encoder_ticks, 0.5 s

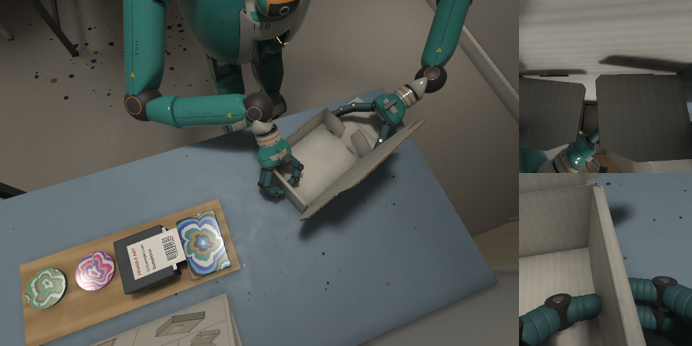R joints 35 36 -36 114 11 -79 138, 529 -160 27, 71 4 -71, 8 -100 3, 15, tips 0 -12 128, 12 20 131, -12 20 132. L joints 63 59 -73 89 -37 38 4, 480 79 49, 5 -87 -50, 100 5 1, 126, tips 0 81 142, 12 -80 143, -12 -80 143. Torso joints 479. Base. Camera 671 -354 742, -28 20 -94, 47 88 4
2445,2460,1636,3348,2178,1153,3623,15,0,-12,128,12,20,131,-12,20,132,2762,2718,1218,3064,1629,2486,2089,126,0,81,142,12,-80,143,-12,-80,143,479,0,0,2048

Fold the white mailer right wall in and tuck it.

2441,2459,1635,3346,2176,1157,3624,13,0,-11,127,12,17,131,-12,20,131,2759,2716,1218,3062,1629,2487,2087,126,0,83,141,12,-82,142,-12,-82,142,479,0,0,2048
